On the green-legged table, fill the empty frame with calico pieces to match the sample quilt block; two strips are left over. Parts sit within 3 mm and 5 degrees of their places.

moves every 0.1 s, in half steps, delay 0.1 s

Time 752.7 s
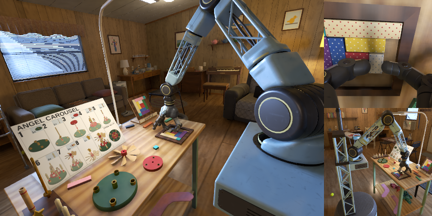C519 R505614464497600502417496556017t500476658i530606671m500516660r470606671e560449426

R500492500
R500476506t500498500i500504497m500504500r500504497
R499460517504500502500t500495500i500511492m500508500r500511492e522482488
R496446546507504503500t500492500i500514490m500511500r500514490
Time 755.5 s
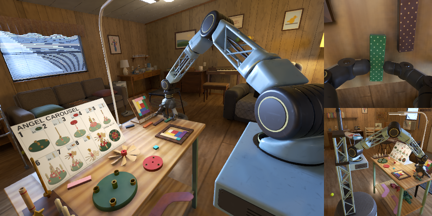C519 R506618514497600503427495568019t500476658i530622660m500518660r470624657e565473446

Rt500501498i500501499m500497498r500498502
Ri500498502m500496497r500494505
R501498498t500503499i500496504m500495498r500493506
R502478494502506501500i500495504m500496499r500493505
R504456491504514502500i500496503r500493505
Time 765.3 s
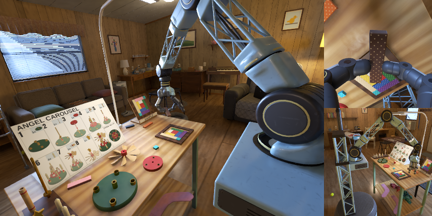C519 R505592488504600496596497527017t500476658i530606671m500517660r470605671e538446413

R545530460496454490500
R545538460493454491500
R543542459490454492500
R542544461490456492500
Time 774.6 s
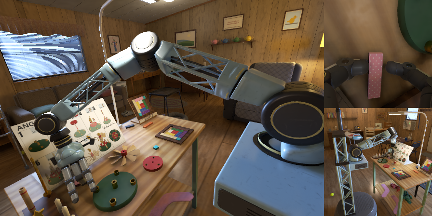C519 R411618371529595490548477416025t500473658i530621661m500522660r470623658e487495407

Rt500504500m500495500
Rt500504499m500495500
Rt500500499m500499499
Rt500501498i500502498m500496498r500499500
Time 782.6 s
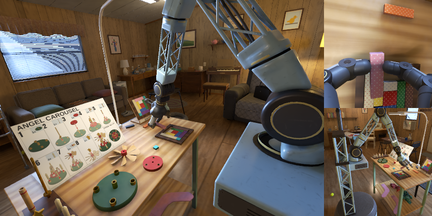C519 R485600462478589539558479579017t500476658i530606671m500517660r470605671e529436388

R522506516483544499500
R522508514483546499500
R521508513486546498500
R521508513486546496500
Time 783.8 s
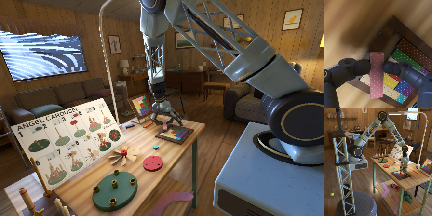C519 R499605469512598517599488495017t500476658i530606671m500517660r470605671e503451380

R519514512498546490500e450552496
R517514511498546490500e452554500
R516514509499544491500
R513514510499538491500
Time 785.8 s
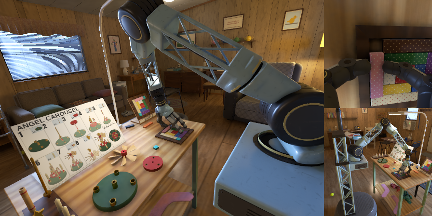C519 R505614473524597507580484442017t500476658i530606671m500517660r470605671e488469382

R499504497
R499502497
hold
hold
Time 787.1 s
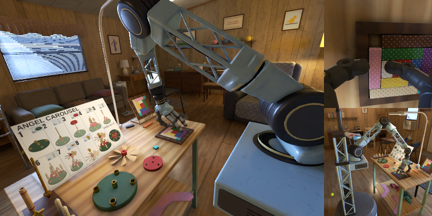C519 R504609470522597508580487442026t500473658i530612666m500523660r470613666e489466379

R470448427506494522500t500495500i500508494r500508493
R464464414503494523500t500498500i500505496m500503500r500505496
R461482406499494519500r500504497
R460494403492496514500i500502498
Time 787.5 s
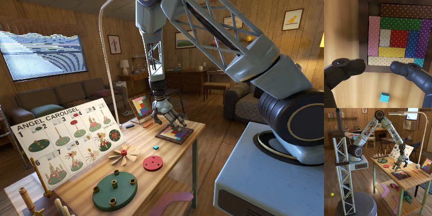C519 R497600455506599513583502445040t500467658i530624658m500530660r470624658e500449368

R459512405488496508500
R464528409484494502500
R469536418484494498500
R475540429486496496500
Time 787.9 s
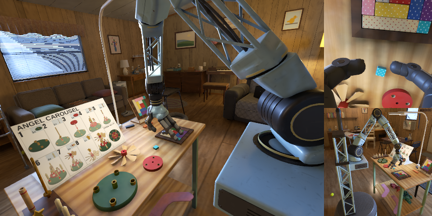C519 R489603436502600505585501448040t500467658i530624657m500530660r470625657e504443362

R483536447488496497500
R489532463
R494518482
R499506493498500499500
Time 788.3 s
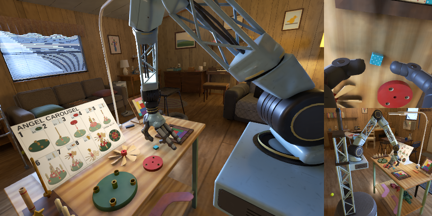C519 R485611425504600499586496450040t500467658i530625657m500530660r470625657e500447361

R500500500
hold
R500500500500498500500
R500496500499490502500
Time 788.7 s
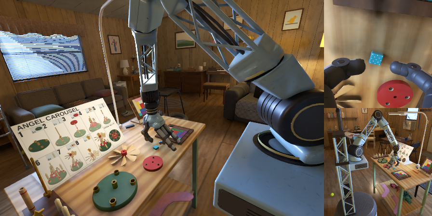C519 R485611425504600498586496450040t500467658i530625657m500530660r470625657e500448361

R500492500499480502500
R500488500501468503500
R499484497503460503500
R499484497500454504500
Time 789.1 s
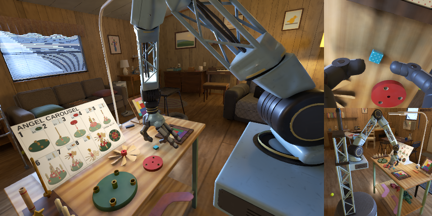C519 R485609425503600499594497465040t500467658i530625657m500530660r470625657e502446362

R501484498500452504500
R499488497501452503500
R497490497503454503500
R497492497503454503500
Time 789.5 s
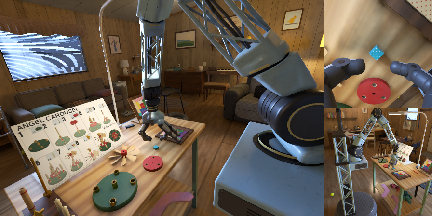C519 R485606424500600501600500499040t500467658i530625657m500530660r470625657e508441364

R499494497503452503500
R496496498503452503500
R494498498504454502500
R494502498504454502500
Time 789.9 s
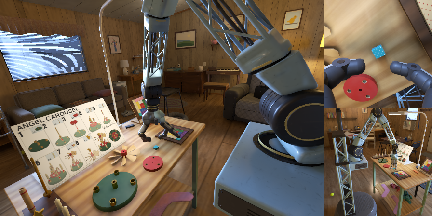C519 R484605424498600503594501533040t500467658i530625657m500530660r470625657e514438368

R495502496502452501500
R496504498502452501500
R496506500501454498500
R496508498501454498500
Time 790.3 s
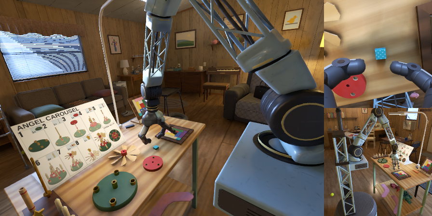C519 R483606423496600504577501563040t500467658i530625657m500530660r470625657e517437371

R498508499501452498500
R499504502501452498500
R499504502501452498500
R499504502501454498500
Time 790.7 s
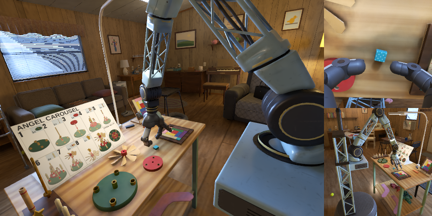C519 R482607423497600503551499586040t500467658i530625657m500530660r470625657e518437375

R501502503500454500500
R500500500500454500500
R500500500501452498500
R500502500501452498500
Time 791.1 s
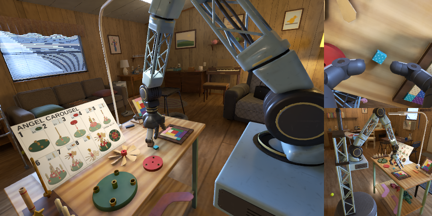C519 R482608424497600502519498598040t500467658i530625657m500530660r470625657e521437380

R500502500501452498500
R502502501502454501500
R500502500502454501500
R500502500501452498500
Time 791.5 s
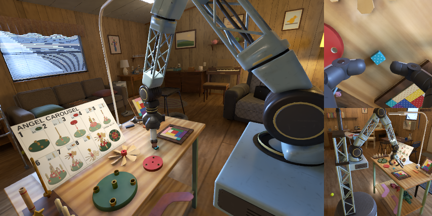C519 R482608423497600503485497599040t500467658i530625657m500530660r470625657e523437383

R499502502501452498500
R500502500503454499500
R502502501502454501500
R500504500500456500500
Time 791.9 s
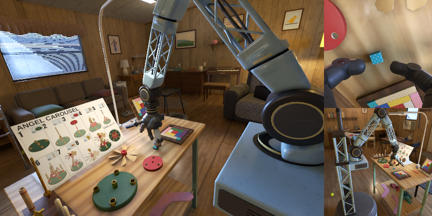C519 R482609423497600503452496588040t500467658i530625657m500530660r470625657e525437387

R502506501501460498500
R500506500501468498500
R500506500502476501500
R500506500500486500500
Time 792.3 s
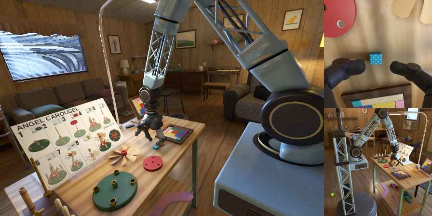C519 R482610423497600503430496572040t500467658i530625657m500530660r470625657e527438390

hold
R500500500500500500500
hold
R502502501t500502500m500498500
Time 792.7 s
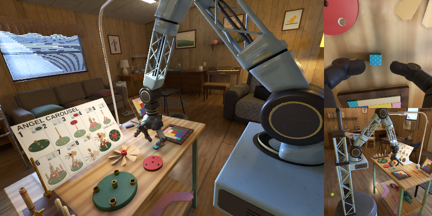C519 R482611424497600503427496569040t500467658i530625657m500530660r470625657e527438391

R505512504t500506500m500495500
R508524506m500495500
R508530506m500495500
R505528504502502501500t500503500m500495500
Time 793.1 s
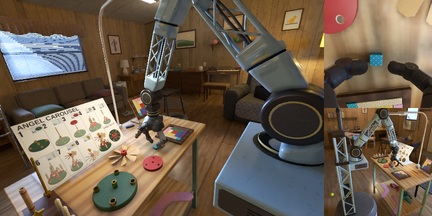C519 R483614424497600503427496569031t500472658i530625657m500526660r470625657e526440393

R502518501m500495500
R500510500t500503500m500495500
R500506500t500503500m500495500
R500504500t500504500m500495500
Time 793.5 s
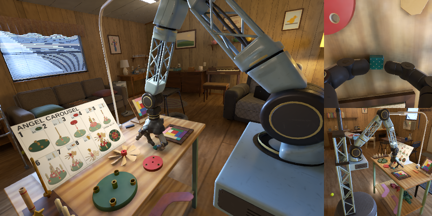C519 R484617425497600503428495569022t500474658i530625657m500520660r470625657e523442394

Rt500504500m500495500
Rt500500499m500499499
Rt500501499i500497503m500496498r500498501
R500502500t500501498i500493506m500496497r500495504
Rt500503499i500493506m500496499r500493506
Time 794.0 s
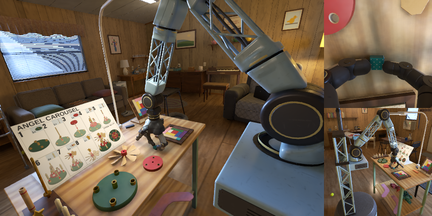C519 R484618425497600504428495569017t500476658i530624657m500517660r470624658e523442394

R502496501i500492506r500492506
R503476503501498503500i500492506m500496499r500492506
R507450509504496506500i500493505r500493505
R523430529512494514500t500502499i500494504r500493505
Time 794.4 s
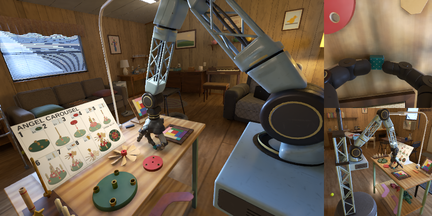C519 R484616425496600504428495569017t500477658i530615665m500517660r470614665e525441394

R538424550520492519500
R551440575527490520500i500496502r500496502
R557460593526490515500i500496502
R553480602517490505500r500498501
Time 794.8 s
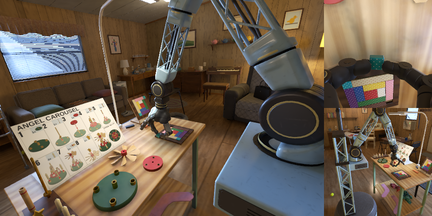C519 R490602435484597516426478563017t500477658i530608669m500517660r470607670e539431389

R548492609506490496500
R542510613495492487500e533528577
R538524613485494483500e523544592
R534534607481496483500e516556598
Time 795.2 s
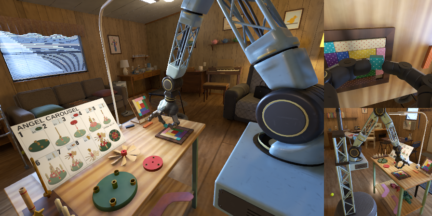C519 R501600457484597520421475556017t500477658i530606671m500517660r470606671e549433399

R533536598480496485500
R526536578483498489500
R517532557486498492500
R509520530
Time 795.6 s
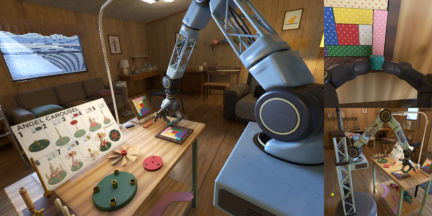C519 R508607476494600506418492556017t500477658i530606671m500517660r470605671e552444418

R504508510498500499500
hold
hold
R495506502
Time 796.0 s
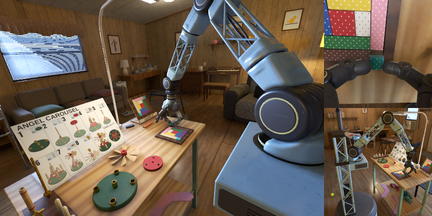C519 R509610480496600502417495556017t500477658i530606671m500517660r470605671e553448423

R493512501
R494514500
R498514499
R502510496
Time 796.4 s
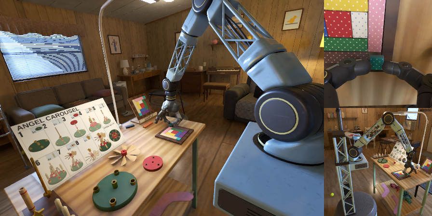C519 R508612480496600502417495556017t500477658i530606671m500517660r470605671e552450424

R500506494
R500504494
R500504496
R501506498
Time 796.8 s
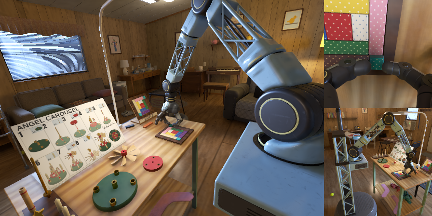C519 R508614479496600503417495556017t500477658i530606671m500517660r470605671e551450424

R500504500
hold
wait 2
R500498500t500501500m500499500
R500496500t500499500m500501500
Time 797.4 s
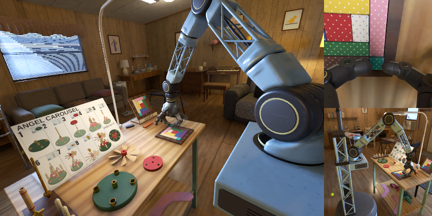C519 R508614479496600502417495556017t500477658i530606671m500517660r470605671e551451425

R500492500
R499478497504504502500t500498500m500502500
R498460495508510506500t500496500i500508495m500506500r500509495
R498440488513522510500t500493500i500513492m500509500r500514491
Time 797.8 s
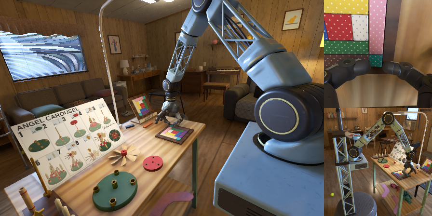C519 R508611479495600504418493557019t500475658i530606670m500518660r470606671e551449423

R497430486516532513500t500491501i500513491m500511500r500513491
R497428481516538518500i500510492r500506495
R498432478516540520500t500497500r500505495
R507440473514540519500r500505496
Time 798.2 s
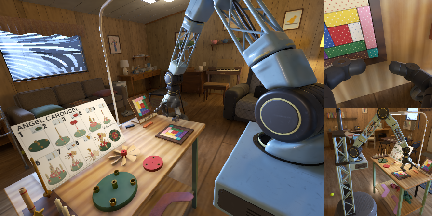C519 R507597476487598518435478573038t500467659i530618663m500529661r470620661e553438410

R510450470511542520500
R517458468507542520500i500505496
R521460470503542519500r500501499
R521462470501542518500i500505496
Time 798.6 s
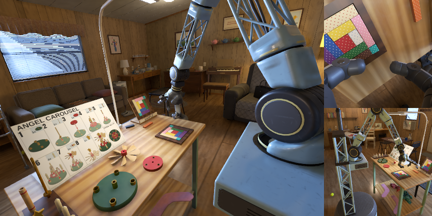C519 R510587470480593530464465586040t500467658i530621660m500530661r470624657e556428395

R515462469499544519500
R512464470496544520500
R512464470494542519500
R509466467494542519500i500502498
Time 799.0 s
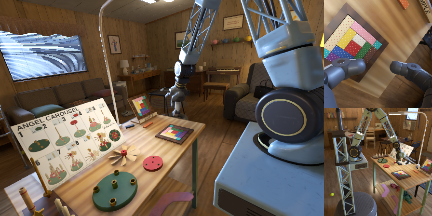C519 R513579464478591535498463593040t500467658i530623659m500530661r470625657e560422383

R509466467494542519500
R510470470494540519500
R510474472495534517500
R506482476496528514500
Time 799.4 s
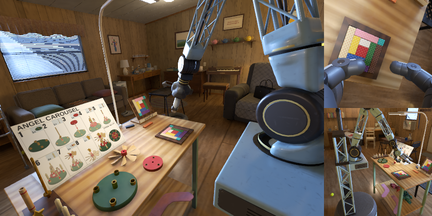C519 R515572458476589539530469590040t500467658i530623659m500530661r470625657e564418372

R505492483496520509500i500503497
R501498492498512506500
hold
hold
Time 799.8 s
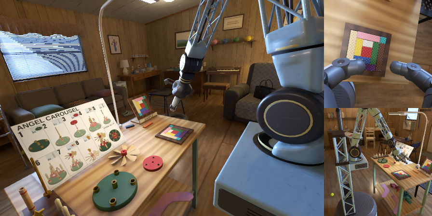C519 R516571455476588540544473586040t500467658i530623659m500530661r470625657e566416367

hold
R494520510493500495500
R484544522489500491500
R472566536484500487500
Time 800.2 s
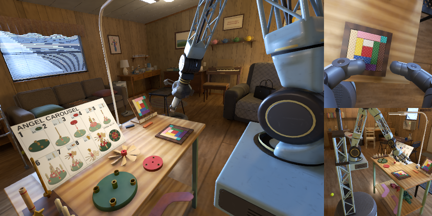C519 R515573456477590538543474586040t500467658i530622659m500530661r470625657e564417369

R470574542480500485500
R471580544478500484500e419556590
R473588543476500484500e434564601
R479590541475500483500e441572601
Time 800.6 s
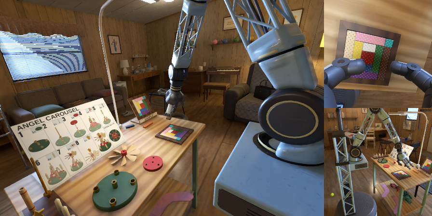C519 R509589464487596524541483590040t500467658i530622659m500530661r470625657e547426384

R479588539475500483500e438578593
R482582534476500484500e439576579
R487568525481500488500e451566562
R494552515489500491500e467548543
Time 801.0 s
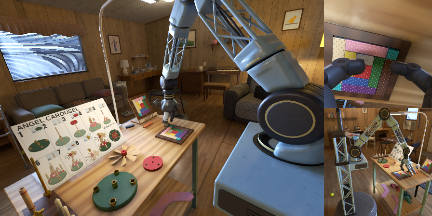C519 R505607471499600506539495592040t500467658i530622659m500530661r470625657e534442404

R498534506e481530525
R499526502
R499516502
R500512500
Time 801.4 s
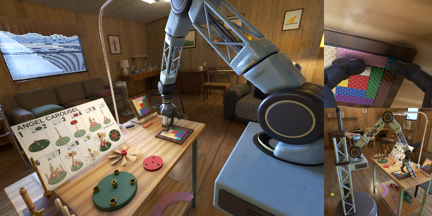C519 R505614473502600503539497592040t500467658i530622659m500530661r470625657e529449410

R500508500
R500508500
R500508500
R500510500m500501500
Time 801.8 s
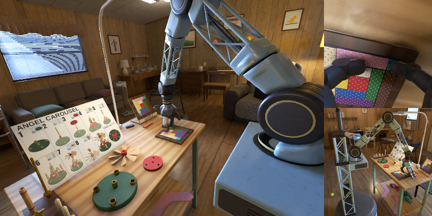C519 R505615472501600503539497592039t500468657i530622659m500530660r470625657e529450411

hold
R502506501
R502502501t500499502
R502494501
R500486500t500499502
R500476500
R500466500
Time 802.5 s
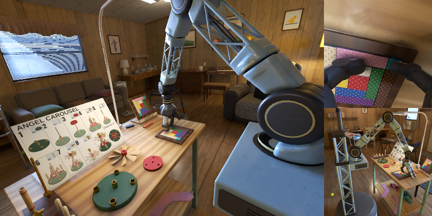C519 R505614473502600503539497592040t500467658i530622659m500531660r470625657e529449410

R500466500t500500499
R500480500
hold
hold
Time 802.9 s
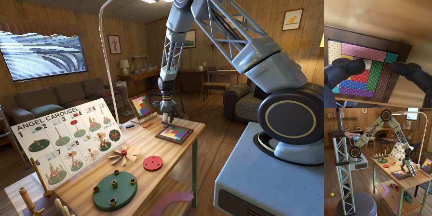C519 R505608473502600503539496592040t500467658i530622659m500531660r470625657e531446407

hold
R503478499507500505500
R505456498513500510500
R510428498522500515500
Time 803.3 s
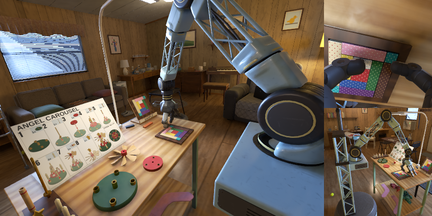C519 R505607473501600504539496592040t500467658i530622659m500531660r470625657e532445406

R512412496525500517500
R514400493527500518500
R516394487525500517500
R519400475523500518500
